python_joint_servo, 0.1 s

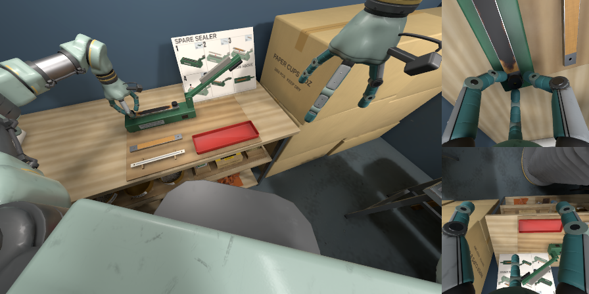R joints 113 36 -79 106 -116 137 114, 423 -160 329, 0 0 -100, 0 100 0, 142, tips 0 -82 147, 71 41 147, -71 41 147. L joints 94 66 -97 81 -121 104 -156, 494 503 97, 0 0 -100, -73 -68 0, 33, tips 0 25 146, 21 -13 146, -21 -12 146. Torso joints 361. Base. Camera 96 16 544, 55 12 -83, 21 -98 0
right.servo_j([1.973, 0.628, -1.385, 1.845, -2.026, 2.385, 1.988])
right.gripper.move(0.142)
right.move_thumb(0.000, -0.082, 0.147)
right.move_index(0.071, 0.041, 0.147)
right.move_middle(-0.071, 0.041, 0.147)
left.servo_j([1.634, 1.160, -1.697, 1.406, -2.110, 1.821, -2.724])
left.gripper.move(0.033)
left.move_thumb(0.000, 0.025, 0.146)
left.move_index(0.021, -0.013, 0.146)
left.move_middle(-0.021, -0.012, 0.146)
torso.move(0.361)
base.move(0.000, 0.000, 0.000)

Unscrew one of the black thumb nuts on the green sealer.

left.servo_j([1.649, 1.157, -1.719, 1.403, -2.097, 1.811, -2.930])
left.move_thumb(0.000, 0.024, 0.146)
left.move_middle(-0.022, -0.012, 0.146)
